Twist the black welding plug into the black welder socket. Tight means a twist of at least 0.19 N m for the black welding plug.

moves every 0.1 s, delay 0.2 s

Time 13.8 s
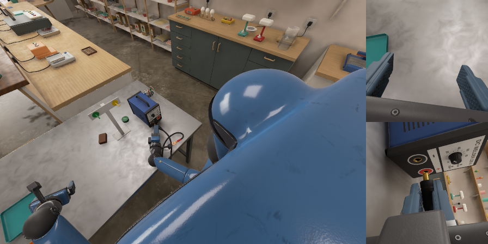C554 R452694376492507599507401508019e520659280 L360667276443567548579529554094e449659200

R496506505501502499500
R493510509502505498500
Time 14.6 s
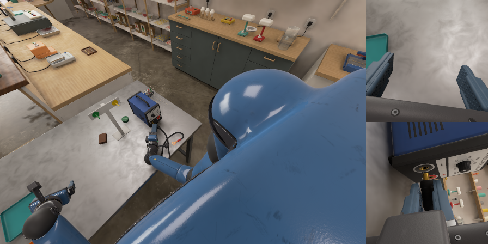C554 R448697380497505600506400506019e512658286 L360667276443567548579529554094e449659200

hold
hold
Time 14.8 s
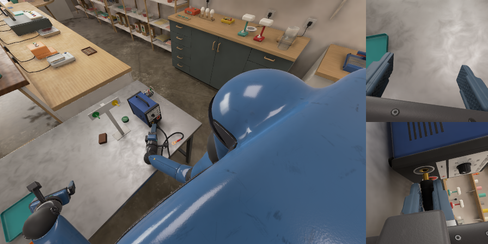C554 R447696381497505600506400506019e511658286 L360667276443567548579529554094e449659200

R499500500
R498500502501500499500
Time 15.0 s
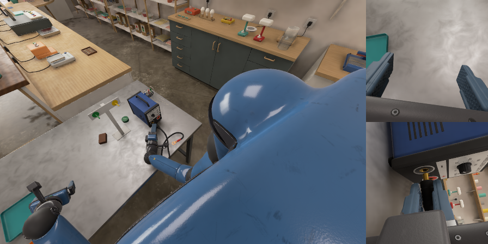C554 R447697381497505600506400506019e511658286 L360667276443567548579529554094e449659200

R497500503
R497500503
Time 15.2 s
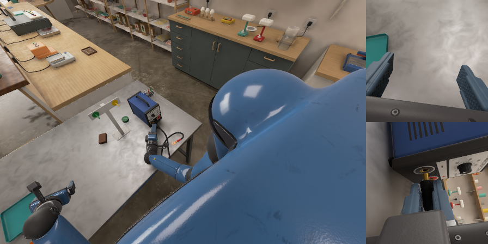C554 R447697381497505600506400506019e511658286 L360667276443567548579529554094e449659200

R497500502
R497500502
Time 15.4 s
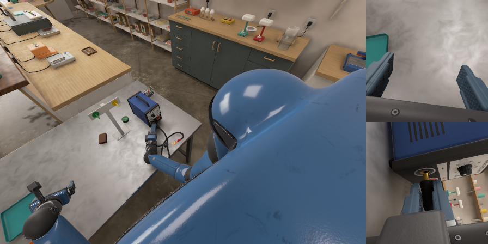C554 R446697382497505600505400505019e510658287 L360667276443567548579529554094e449659200

R497500503
R497500503
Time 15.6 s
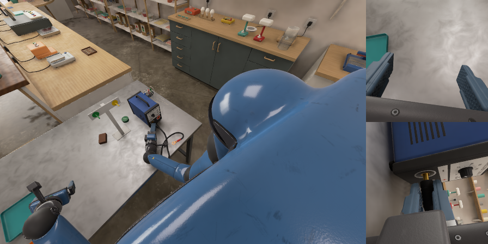C554 R446697382497505600505400505019e509658287 L360667276443567548579529554094e449659200

R497500503
R496500503
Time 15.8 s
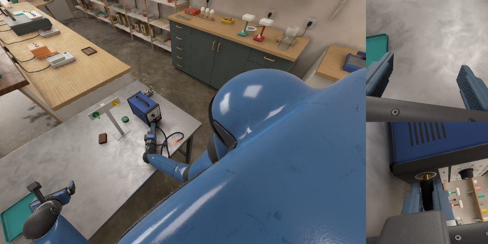C554 R445697383497505600505400505019e508658288 L360667276443567548579529554094e449659200

R497500503
R498500502
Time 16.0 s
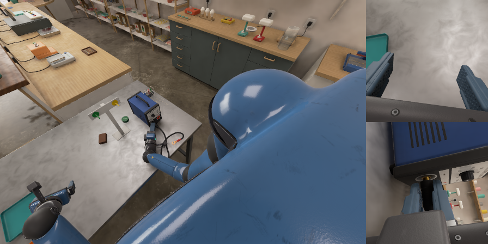C554 R444697383497505600505400505019e507657288 L360667276443567548579529554094e449659200

R498500502
hold
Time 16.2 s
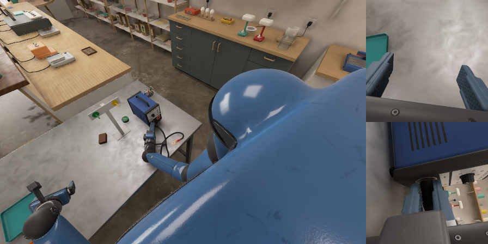C554 R444697384497505600505400505019e506657289 L360667276443567548579529554094e449659200

hold
R498499501496500504500
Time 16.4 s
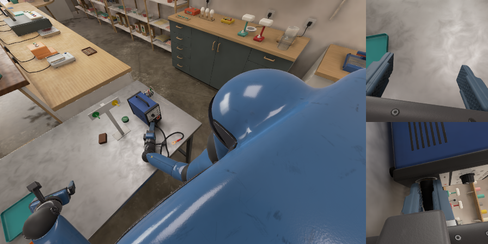C554 R444697384497505600505400505019e506657290 L360667276443567548579529554094e449659201

R498499501491500508500
R499498501486500512500 L500500500
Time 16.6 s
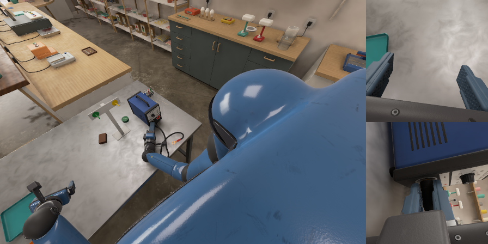C554 R444697384497505600506400505019e506657289 L360667276443567548579529554094e449659200

R499498501483500516500
R499498501482499518500
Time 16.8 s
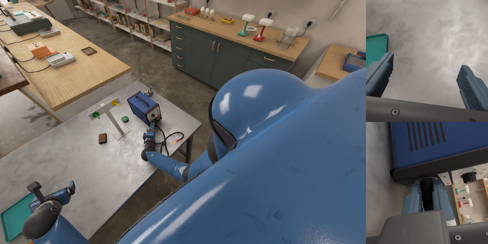C554 R444697384497514599513402514019e508658288 L360667276443567548579529554094e449659200

R499498501481499518500
R499498501481500518500
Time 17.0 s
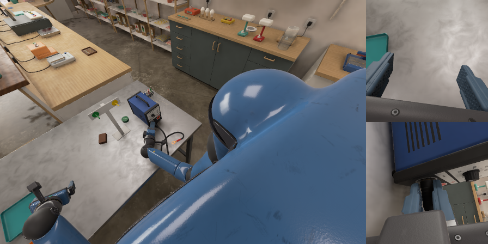C554 R444696384495528596525407528019e511658287 L360667276443567548579529554094e449659200

R499498501482500518500
R499498501482500517500
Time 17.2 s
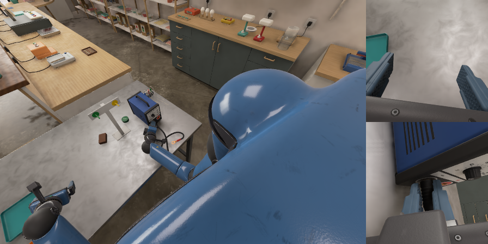C554 R444696384490541590537417542019e513658286 L360667276443567548579529554094e449659200

R499498501482500517500
R499499501482500518500
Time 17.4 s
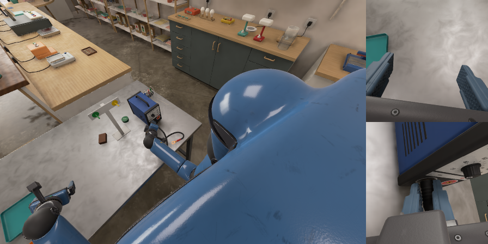C554 R444696384484552584547429553019e515659285 L360667276443567548579529554094e449659200

R500499501481500518500
R500499501481501518500
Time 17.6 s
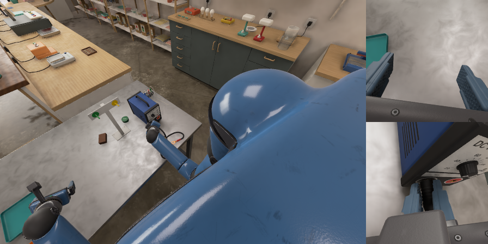C554 R444695384476561575555444562019e516659285 L360667276443567548579529554094e449659200

R500499501481501517500
R499499501481501517500
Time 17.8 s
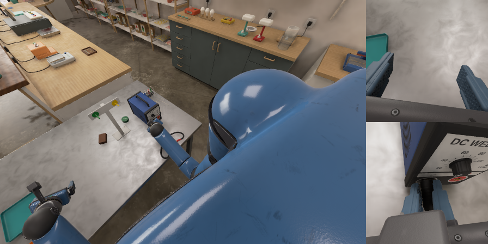C554 R444695385467568565561463570019e516659286 L360667276443567548579529554094e449659200

R499499501481501517500
R499499501481501518500
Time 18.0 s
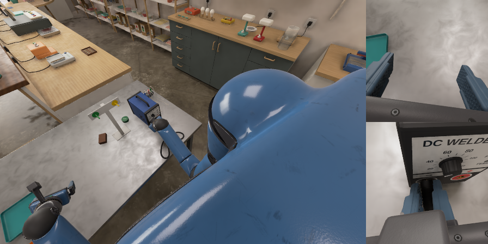C554 R444695385458572555565481574019e516658287 L360667276443567548579529554094e449659200

R500499500481501518500
R499499500481501517500
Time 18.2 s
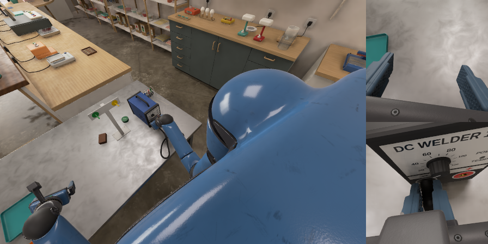C554 R444695385449574544566501575019e515658290 L360667276443567548579529554094e449659200

R499500500481501517500
R499500500481501517500
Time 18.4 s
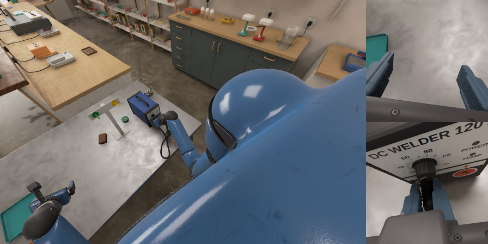C554 R445695385439572533565521573019e515658293 L360667276443567548579529554094e449659200

R499500500480501517500
R499500500480500517500
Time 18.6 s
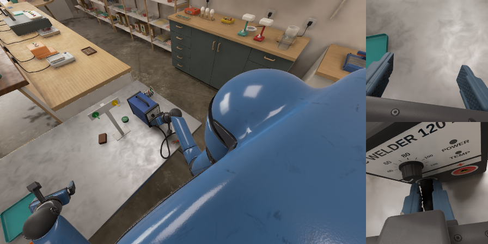C554 R445695385430567523561539569019e515657296 L360667276443567548579529554094e449659200

R499500499480500517500
R499500499480501517500
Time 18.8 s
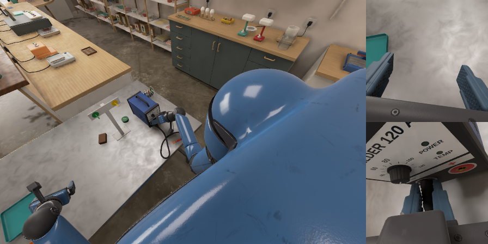C554 R445695386424562516556553564019e515656300 L360667276443567548579529554094e449659200

R499500499481500516500
R499499499484500513500
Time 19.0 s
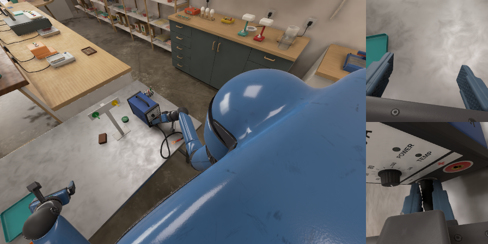C554 R445696386414551505546572552019e515655305 L360667276443567548579529554094e449659200

R499499499489500510510
R499498499494500505500
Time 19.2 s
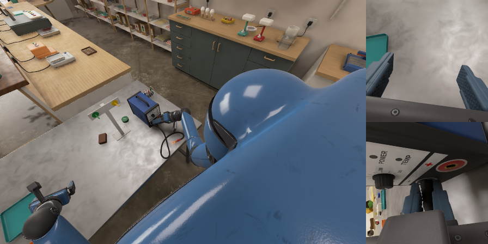C554 R446696386409541499537583541019e515654309 L360667276443567548579529554094e449659200

hold
hold
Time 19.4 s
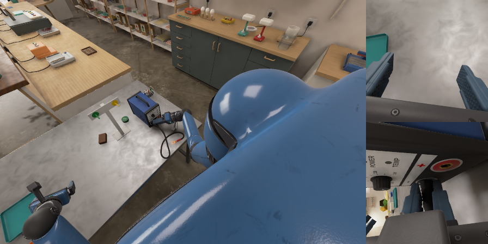C554 R446696386406535497531588536019e515652312 L360667276443567548579529554094e449659200

R500501498500500499500
R499502498505500495500
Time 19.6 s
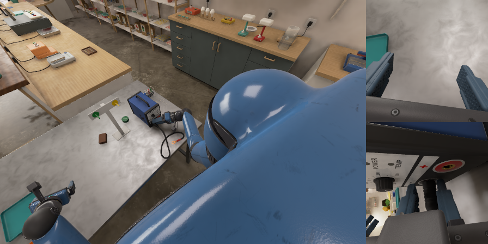C554 R445695386406534496531588535029e516652313 L360667276443567548579529554094e449659200

R499502498511500490500
R499502498518500484500 L500500500
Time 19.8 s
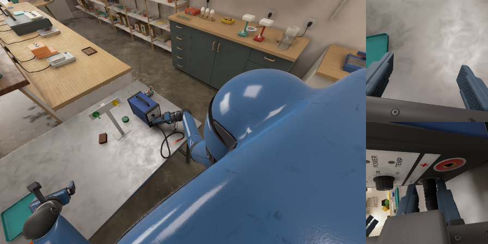C554 R445695386407536497532587536029e516652313 L360667276443567548579529554094e449659200

R499502497524500479500
R499502497527500477500
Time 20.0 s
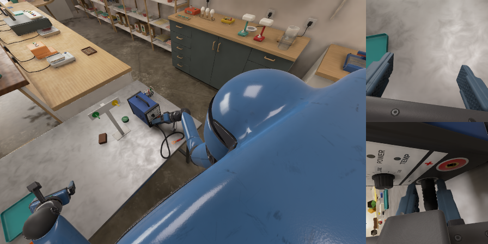C554 R445696386410545501540580545029e515654310 L360667276443567548579529554094e449659200

R499502497527500477500
R500503499526500477500
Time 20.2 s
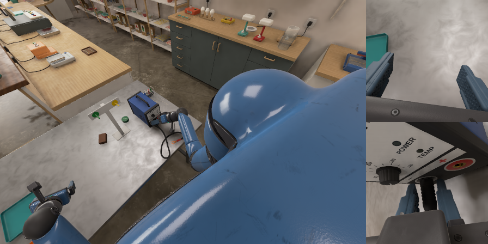C554 R445697385419558511552562559029e515655304 L360667276443567548579529554094e449659200

R501503500525500477500
R501502500521500481500
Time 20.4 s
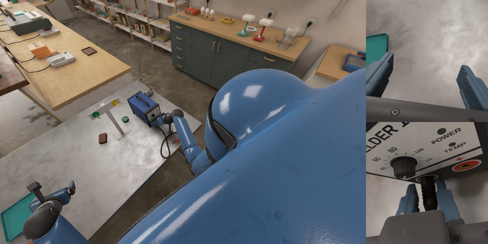C554 R445697385430568524561538569029e515657298 L360667276443567548579529554094e449659200

R501501500516500487471
R501501500508501493500
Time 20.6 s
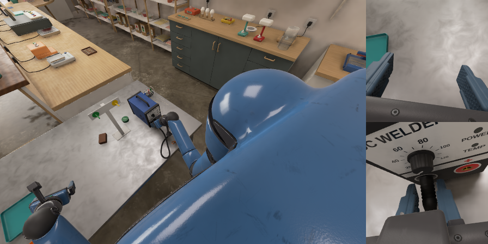C554 R445698385442573537565514574029e516658293 L360667276443567548579529554094e449659200

hold
R500500500500500500500
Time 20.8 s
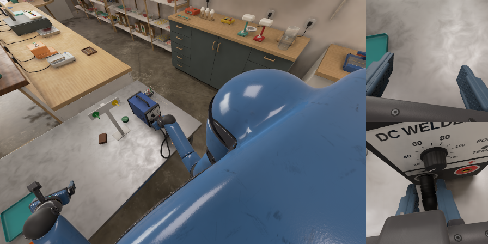C554 R445698385448573544566501575029e516658290 L360667276443567548579529554094e449659200

hold
hold
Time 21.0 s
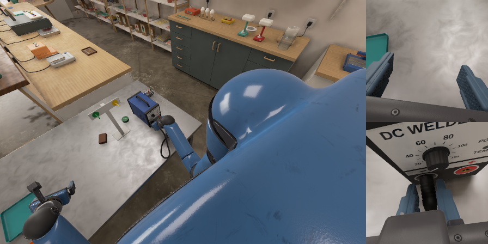C554 R445698385449573545567500575022e516658290 L360667276443567548579529554094e449659200

hold
R499500499497500503500
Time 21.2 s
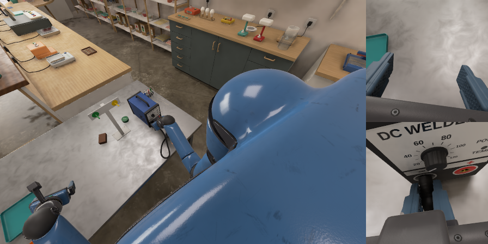C554 R445698385449573545566500575020e516658290 L360667276443567548579529554094e449659200

R499500499493500507500
R499500499488500511500
